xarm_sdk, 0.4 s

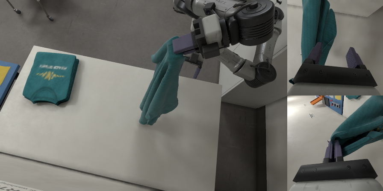R 602 -262 744, 23 -85 -48, -13 46 -88, 3. L 463 -157 373, 87 -12 -48, 14 99 0, 70. Base. Camera 893 -305 1138, -34 -4 -94, -21 98 3
right.set_servo_cartesian([601.5, -261.6, 744.1, -118.5, -0.1, -164.5])
right.set_gripper_position(30)
left.set_servo_cartesian([462.9, -157.1, 372.7, -179.4, 61.5, 172.7])
left.set_gripper_position(637)
base.move(0.0, 0.0, 0.0)

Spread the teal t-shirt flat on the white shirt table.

right.set_servo_cartesian([600.2, -260.1, 744.5, -117.8, 0.1, -169.2])
right.set_gripper_position(0)
left.set_servo_cartesian([469.2, -165.4, 374.4, -179.3, 62.0, 175.3])
base.move(0.2, 0.0, 0.0)
